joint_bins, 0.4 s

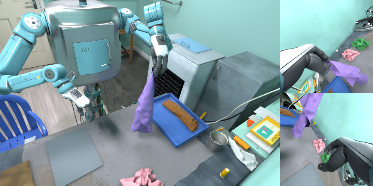R joints 33 45 -41 129 33 -73 34, 438 -157 263, 13 6 -99, 90 41 15, 45, tips 15 17 125, 21 77 126, 4 77 126. L joints 72 19 -34 104 40 -113 37, 519 132 473, 4 -1 -100, -99 14 -4, 0, tips 15 -45 122, 23 -55 125, 4 -55 125. Torso joints 436. Base. Camera 945 -253 814, -62 46 -64, 53 84 9

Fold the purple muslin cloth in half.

115 129 126 129 114 141 131 120 128 128 128 128 128 128 128 128 128 134 131 119 132 127 132 140 1 128 128 128 128 128 128 128 128 128 129 128 128 128
